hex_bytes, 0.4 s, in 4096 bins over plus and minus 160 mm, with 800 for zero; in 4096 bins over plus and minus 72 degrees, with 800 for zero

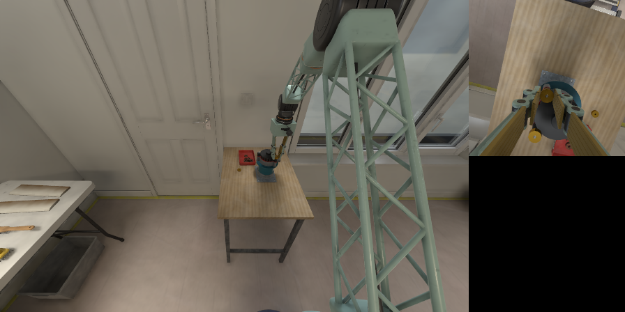R 272 613 799, 0 100 0, -99 0 -13, 29. Base. Camera 830, 0 61 79, 100 0 0

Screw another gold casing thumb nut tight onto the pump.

8008008008008007C2CA2800800800
